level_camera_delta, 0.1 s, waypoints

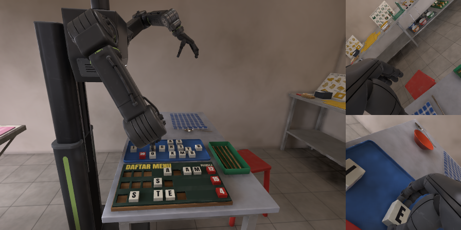R -91 460 829, 0 100 0, -9 0 100, 34, tips 13 14 105, 20 61 106, 5 61 106, -8 34 55, -18 33 50. L 78 12 1013, 0 100 0, -99 0 -11, 81, tips 13 10 103, 18 -89 104, 3 -90 105, -11 -90 102, -24 -88 86. Base. Camera 482, 1 32 95, 100 -3 0

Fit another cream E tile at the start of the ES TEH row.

R500493500500500500485t500503500i500498500m500497500r500500500l500500500 L500500500500500500500 B500500500
